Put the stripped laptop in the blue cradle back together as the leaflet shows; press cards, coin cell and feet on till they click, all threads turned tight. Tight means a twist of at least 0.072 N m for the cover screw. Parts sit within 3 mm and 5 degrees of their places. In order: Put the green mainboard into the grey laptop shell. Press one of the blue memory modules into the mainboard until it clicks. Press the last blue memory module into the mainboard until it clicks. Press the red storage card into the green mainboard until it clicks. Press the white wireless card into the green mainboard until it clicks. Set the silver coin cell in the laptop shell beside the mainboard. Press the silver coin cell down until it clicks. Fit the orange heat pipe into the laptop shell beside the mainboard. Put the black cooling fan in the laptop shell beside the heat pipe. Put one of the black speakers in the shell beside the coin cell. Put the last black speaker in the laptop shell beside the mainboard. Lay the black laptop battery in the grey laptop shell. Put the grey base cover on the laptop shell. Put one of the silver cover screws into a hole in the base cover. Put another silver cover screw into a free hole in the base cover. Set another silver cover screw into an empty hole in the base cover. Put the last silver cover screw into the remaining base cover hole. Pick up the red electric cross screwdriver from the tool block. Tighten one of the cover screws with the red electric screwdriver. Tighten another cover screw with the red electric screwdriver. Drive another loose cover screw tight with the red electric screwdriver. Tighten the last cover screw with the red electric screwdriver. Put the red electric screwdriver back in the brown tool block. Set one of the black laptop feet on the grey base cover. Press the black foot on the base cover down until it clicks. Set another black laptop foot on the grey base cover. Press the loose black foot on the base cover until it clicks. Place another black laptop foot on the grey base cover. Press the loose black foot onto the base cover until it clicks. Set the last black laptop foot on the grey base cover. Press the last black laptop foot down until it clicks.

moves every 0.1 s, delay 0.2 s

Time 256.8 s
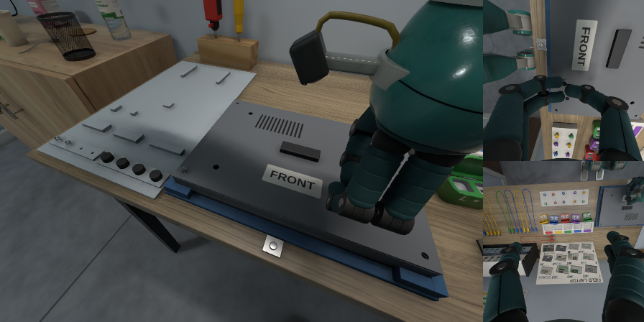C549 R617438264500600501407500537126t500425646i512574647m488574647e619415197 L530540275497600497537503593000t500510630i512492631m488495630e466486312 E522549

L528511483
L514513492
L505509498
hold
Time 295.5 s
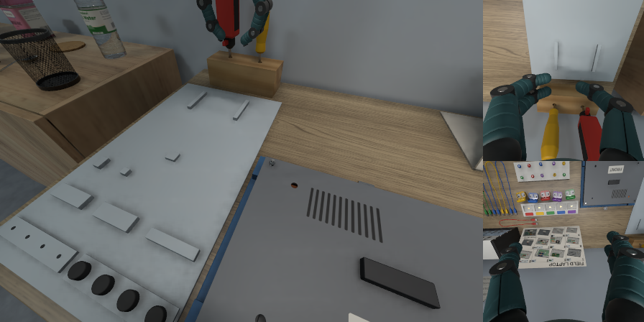C549 R617438264500600501407499537126t500425646i512574647m488574647e619415197 L496523350499600500407499537071t500545648i512456648m488456648e428470320 E522549

Lt500515497i500486498
Li500495499
hold
hold
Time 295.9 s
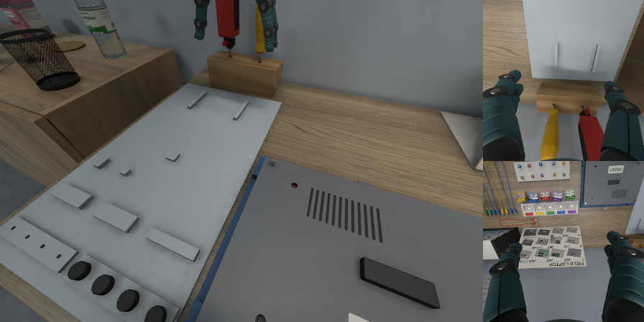C549 R617438264500600501407499537126t500425646i512574647m488574647e619415197 L495523350499600500407499537126t500575645i512426647m488427647e428470320 E522549

L500491504t500491500i500508500m500508500
L499480509t500488500i500512500m500512500
L498467515t500489500m500511500
L497458521t500491499i500510499m500511499
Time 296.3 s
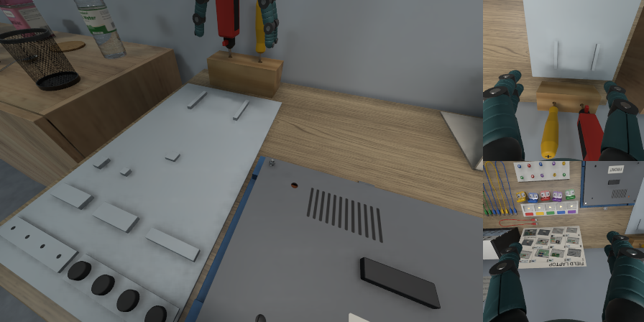C549 R617438264500600501407499537126t500425646i512574647m488574647e619415197 L495519352500600501407499537118t500568646i512433647m488433647e428468320 E522549

L496455530t500493500i500510500m500511500
L495459538t500494500i500511500m500511500
L495473544t500494500i500512500m500512500
L495486545t500493500i500511500m500512500
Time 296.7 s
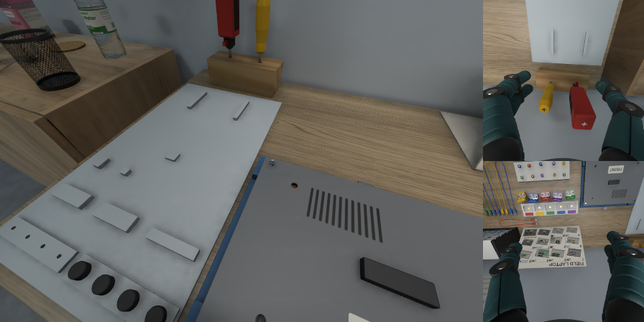C549 R617438264500600501407499537126t500425646i512574647m488574647e619415197 L493501364500600500407500537095t500558646i512446647m488446647e434458322 E522549

L495496535t500493500i500511500m500512500
L496500523t500492500i500512500m500512500
L498502511t500492500i500505500m500505500
Lt500491500i500505500m500505500
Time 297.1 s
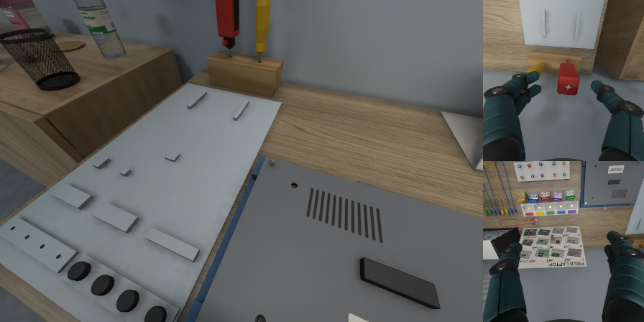C549 R617438264500600501407499537126t500425646i512574647m488574647e619415197 L491497378500600499407500537077t500551646i512457647m488458647e444453322 E522549

Lt500491500i500504500
Lt500491500
Lt500490498i500511498m500510498
Lt500498500i500501500m500501500
